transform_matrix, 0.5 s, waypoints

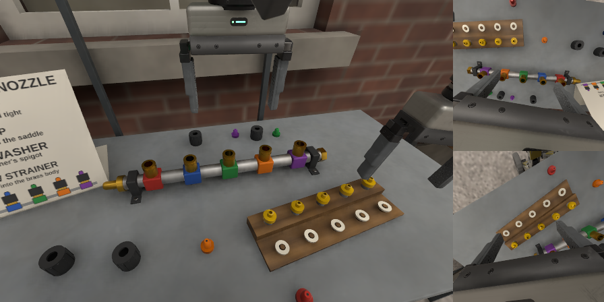R 315 -298 1017, 0 12 -99, 12 99 12, 110. L 402 -40 1106, 0 0 -100, 0 100 0, 110. Base. Camera 124 -6 1246, 76 -6 -65, -8 -100 0
right matrix: -0.992 0.123 -0.004 0.315 0.121 0.986 0.117 -0.298 0.018 0.116 -0.993 1.017; gripper: 0.110
left matrix: -1.000 -0.001 0.000 0.402 -0.001 1.000 0.000 -0.040 0.000 0.000 -1.000 1.106; gripper: 0.110
base: 0.000 0.000 0.000

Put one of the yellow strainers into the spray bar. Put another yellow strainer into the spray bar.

right matrix: -0.996 0.088 -0.001 0.321 0.088 0.996 0.024 -0.297 0.003 0.024 -1.000 1.023
left matrix: -1.000 -0.001 0.000 0.402 -0.001 1.000 -0.001 -0.040 0.000 -0.001 -1.000 1.107
